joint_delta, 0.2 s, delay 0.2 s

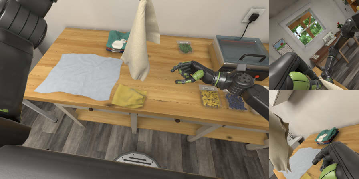R joints 38 57 -52 99 144 -37 -11, 465 -114 1022, -30 91 -29, 93 34 11, 25, tips 15 19 124, 15 74 125, 6 44 74, -10 40 66, -22 39 59. L joints 95 21 -58 54 141 -97 -62, 495 42 1289, -22 -48 -85, 37 77 -53, 0, tips 16 -42 126, 16 -56 127, 7 -45 63, -10 -43 56, -22 -41 51. Torso joints 470. Base. Head 8 56. Camera 107 9 1427, 54 8 -83, 14 -99 0

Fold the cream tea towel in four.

R459475542494484488576499t500500500i500500500m500499501r500500500l500500500 L521435496393513385440500t501478492i504524490m500500501r500500500l500500501 B500500500 E499500
